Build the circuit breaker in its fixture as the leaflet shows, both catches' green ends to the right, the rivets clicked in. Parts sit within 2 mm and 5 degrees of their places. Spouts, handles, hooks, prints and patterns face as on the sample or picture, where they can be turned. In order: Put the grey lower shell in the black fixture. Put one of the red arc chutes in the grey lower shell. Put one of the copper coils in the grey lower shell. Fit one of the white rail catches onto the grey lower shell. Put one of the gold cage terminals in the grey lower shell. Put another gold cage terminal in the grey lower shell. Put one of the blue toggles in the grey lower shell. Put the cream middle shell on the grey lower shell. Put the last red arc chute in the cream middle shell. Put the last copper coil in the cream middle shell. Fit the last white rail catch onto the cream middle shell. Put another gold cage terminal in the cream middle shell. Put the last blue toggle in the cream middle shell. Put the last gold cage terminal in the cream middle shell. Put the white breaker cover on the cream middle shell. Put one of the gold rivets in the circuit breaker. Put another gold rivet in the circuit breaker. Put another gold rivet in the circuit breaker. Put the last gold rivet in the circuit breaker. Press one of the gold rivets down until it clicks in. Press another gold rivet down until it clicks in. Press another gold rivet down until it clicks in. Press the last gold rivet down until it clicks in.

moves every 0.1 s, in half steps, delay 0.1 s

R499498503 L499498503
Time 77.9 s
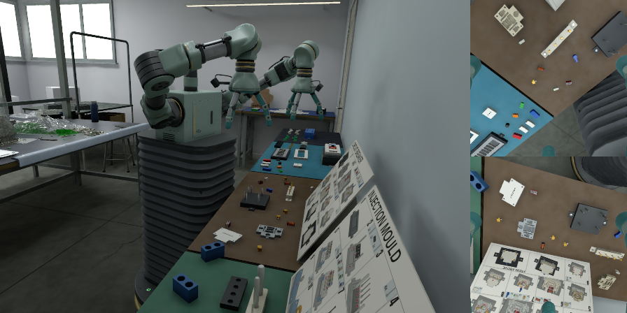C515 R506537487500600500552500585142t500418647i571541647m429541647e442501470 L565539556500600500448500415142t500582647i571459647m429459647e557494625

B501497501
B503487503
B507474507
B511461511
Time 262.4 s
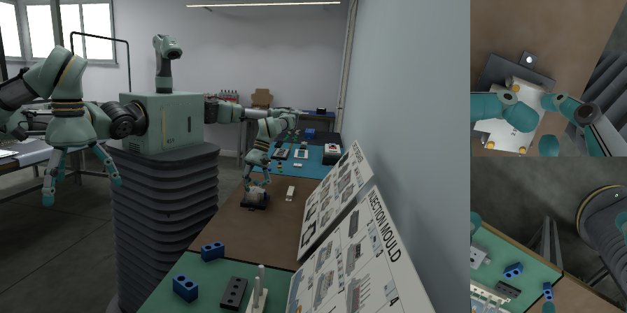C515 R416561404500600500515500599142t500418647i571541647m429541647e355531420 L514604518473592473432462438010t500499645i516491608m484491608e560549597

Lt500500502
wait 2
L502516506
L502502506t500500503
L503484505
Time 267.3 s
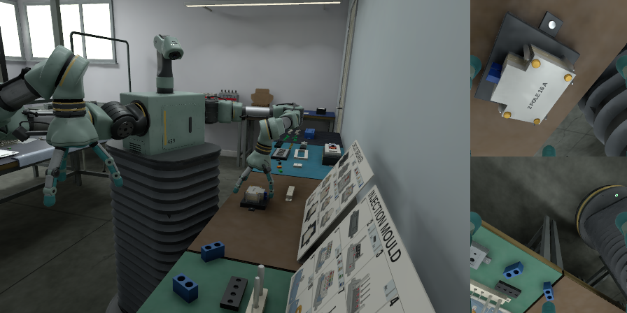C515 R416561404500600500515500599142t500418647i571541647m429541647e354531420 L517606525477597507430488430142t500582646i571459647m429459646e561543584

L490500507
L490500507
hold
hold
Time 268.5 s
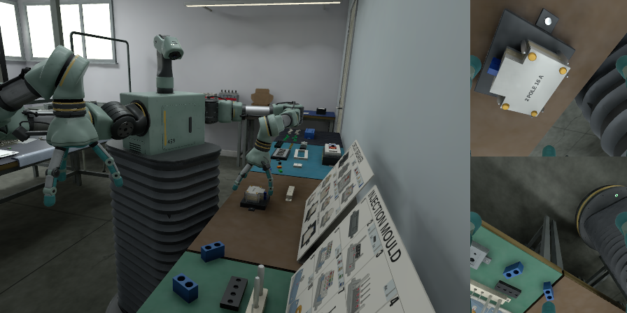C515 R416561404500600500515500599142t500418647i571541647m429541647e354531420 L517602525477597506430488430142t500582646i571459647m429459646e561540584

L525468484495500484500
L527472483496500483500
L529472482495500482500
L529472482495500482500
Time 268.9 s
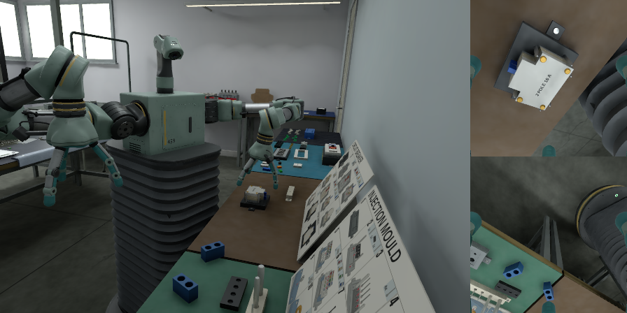C515 R416561404500600500515500599142t500418647i571541647m429541647e354531420 L521597523484599504429492430142t500582646i571459647m429459646e561535583

L529472482494500483500
L527472483494500483500
L524476485495500484500
L520480490497500488500
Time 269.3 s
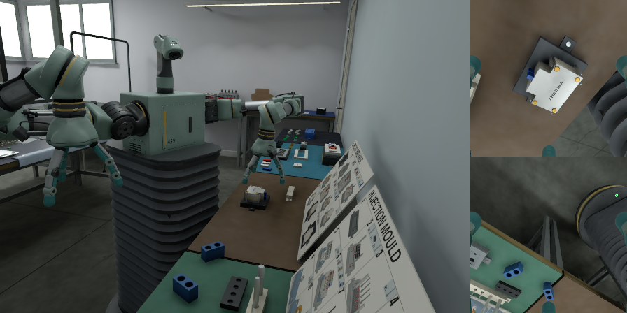C515 R416561404500600500515500599142t500418647i571541647m429541647e354531420 L526592519494600502429497430142t500582646i571459647m429459646e561531581

L513486494497500492500
hold
hold
hold
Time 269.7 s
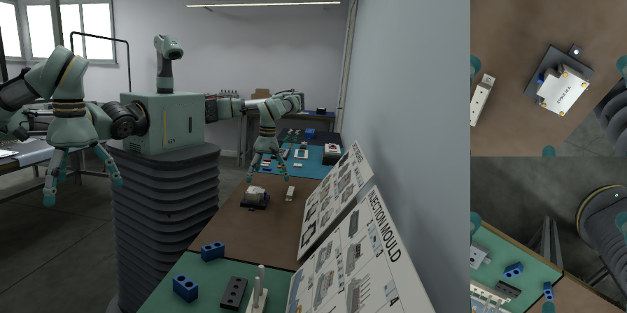C515 R416561404500600500515500599142t500418647i571541647m429541647e354531420 L529590517499600500429500430142t500582646i571459647m429459646e561528580

hold
hold
hold
hold
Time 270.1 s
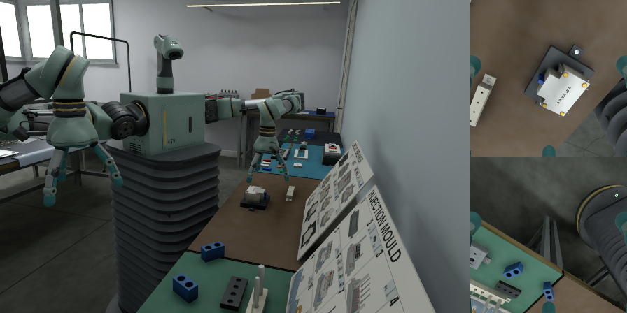C515 R416561404500600500515500599142t500418647i571541647m429541647e354531420 L529590517500600500429500430142t500582646i571459647m429459646e561528580

hold
hold
hold
hold
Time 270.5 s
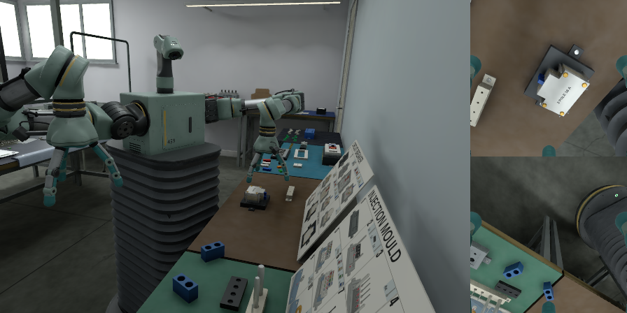C515 R416561404500600500515500599142t500418647i571541647m429541647e354531420 L529590517500600500429500430142t500582646i571459647m429459646e561528580

done
